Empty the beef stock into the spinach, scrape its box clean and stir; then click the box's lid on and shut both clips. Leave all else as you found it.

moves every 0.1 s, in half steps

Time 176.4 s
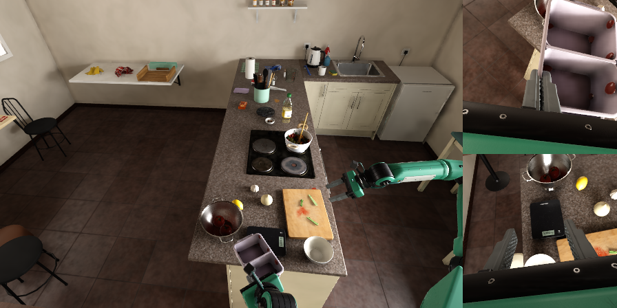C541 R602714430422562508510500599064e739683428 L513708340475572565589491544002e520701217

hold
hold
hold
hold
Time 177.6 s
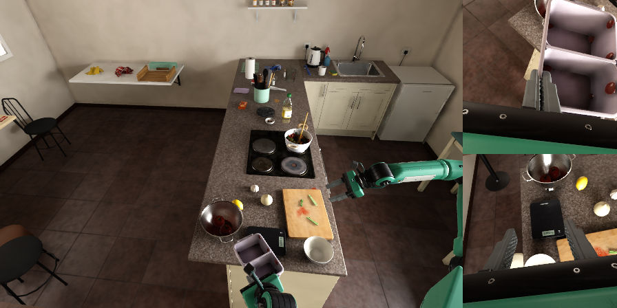C541 R602714430422562508510500599064e739683428 L513708340475572565589491544002e520701217

hold
hold
hold
hold
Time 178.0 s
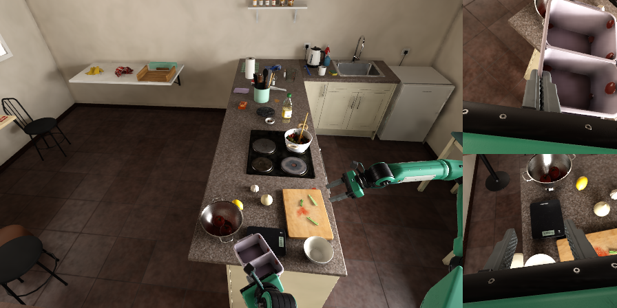C541 R602714430422562508510500599064e739683428 L513708340475572565589491544002e520701217

hold
hold
hold
hold
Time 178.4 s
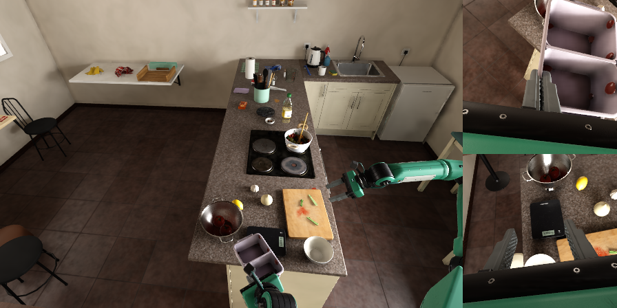C541 R602714430422562508510500599064e739683428 L513708340475572565589491544002e520701217

hold
hold
hold
hold
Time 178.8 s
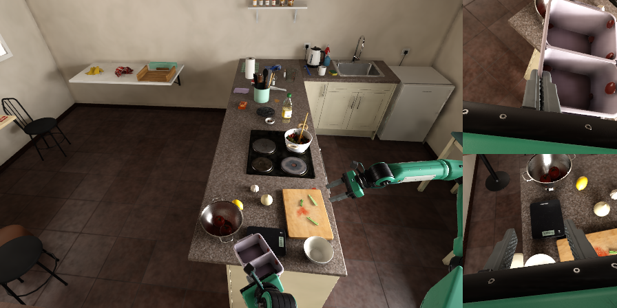C541 R602714430422562508510500599064e739683428 L513708340475572565589491544002e520701217

hold
hold
hold
hold
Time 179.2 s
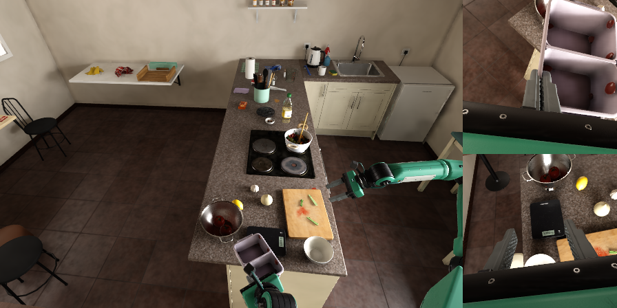C541 R602714430422562508510500599064e739683428 L513708340475572565589491544002e520701217

hold
hold
hold
hold
